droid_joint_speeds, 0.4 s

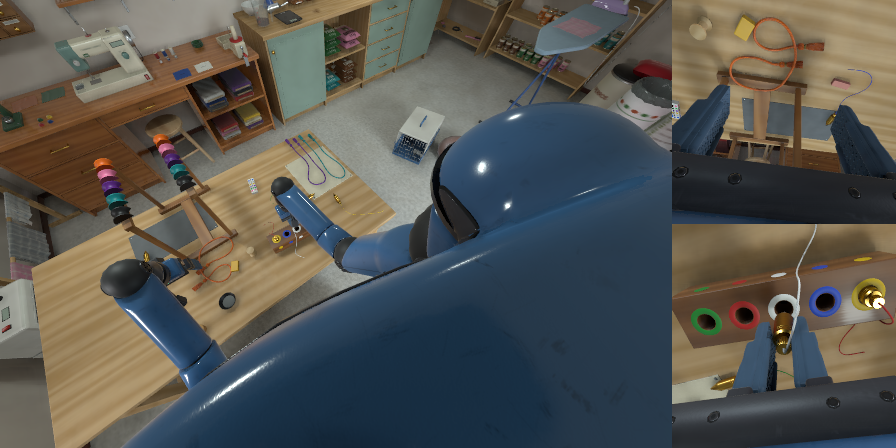R joints -7 19 76 0 -94 11, 546 -159 124, 0 0 -100, 7 100 0, 19. L joints 2 4 123 1 -106 -2, 496 230 284, 35 0 -94, 0 100 0, 94. Torso joints 830. Camera 83 -38 937, 38 -28 -88, -59 -81 0

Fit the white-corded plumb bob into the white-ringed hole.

[0.00, 0.01, -0.23, 0.00, 0.22, 0.00, 1.00, 0.00, 0.00, 0.00, 0.00, 0.00, 0.00, 0.00, 0.000]
